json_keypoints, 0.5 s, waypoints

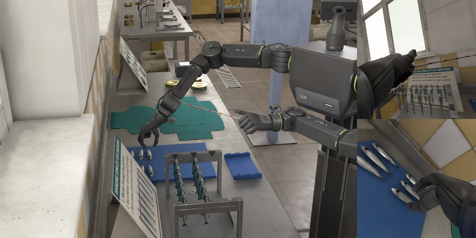R 548 -499 59, 0 0 -100, 88 -47 0, 29, tips 13 18 104, 20 60 105, 5 60 105, -8 34 56, -17 33 50. L 508 -28 286, 60 -60 -53, -73 -13 -67, 0, tips 44 -84 65, 19 -39 47, 4 -37 44, -11 -35 39, -24 -37 42. Base. Camera 1448 952 890, -54 -75 -39, -80 59 -2
{"right": {"points": [547.8, -499.6, 178.8, 526.4, -487.8, 58.8, 569.5, -510.8, 58.8], "thumb": [12.7, 18.5, 104.2], "index": [20.0, 59.9, 105.0], "middle": [5.2, 60.0, 105.4], "ring": [-8.2, 33.7, 56.0], "little": [-17.3, 32.9, 50.1]}, "left": {"points": [436.2, 43.6, 349.8, 500.4, -29.6, 279.0, 515.1, -26.9, 292.3], "thumb": [44.4, -84.0, 65.4], "index": [18.9, -39.0, 47.2], "middle": [4.2, -37.3, 44.3], "ring": [-10.7, -35.2, 38.9], "little": [-24.5, -36.7, 41.6]}, "base": [0.0, 0.0, 0.000]}

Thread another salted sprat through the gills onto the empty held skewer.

{"right": {"points": [547.4, -503.3, 148.0, 529.9, -493.5, 28.0, 564.9, -512.5, 28.0], "thumb": [12.3, 22.5, 104.2], "index": [20.0, 56.6, 105.0], "middle": [5.2, 56.3, 104.9], "ring": [-8.2, 33.7, 54.5], "little": [-17.8, 33.0, 50.1]}, "left": {"points": [436.5, 43.5, 350.2, 500.6, -29.5, 279.1, 515.3, -26.9, 292.5], "thumb": [45.4, -84.0, 65.4], "index": [19.2, -41.0, 47.0], "middle": [4.2, -38.6, 43.6], "ring": [-10.6, -36.7, 38.8], "little": [-24.6, -37.3, 42.1]}, "base": [0.1, 0.1, 0.000]}
